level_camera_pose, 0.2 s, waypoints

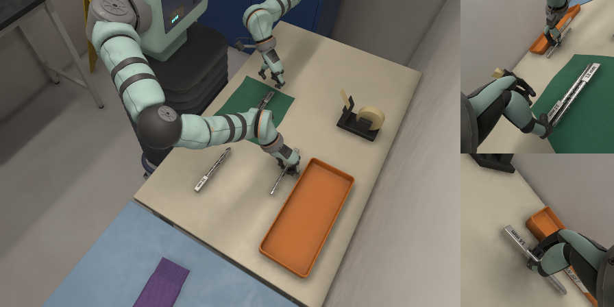R 160 872 486, 0 100 0, 88 0 -47, 10, tips 13 30 103, 17 52 104, 3 52 104. L 125 809 768, -7 100 -6, -71 -1 71, 26, tips 13 -13 91, 13 -66 91, 5 -37 62. Base. Camera 883, -1 85 52, 100 1 0
R540718371500600500588500453010t500500500i500500500m500500500 L531702442493600494429499571026t500500500i500500500m500500500 B500500500

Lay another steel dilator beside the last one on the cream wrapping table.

R540718371500600500588500453000t501512496i500492497m500495498 Lt500501500i500499501
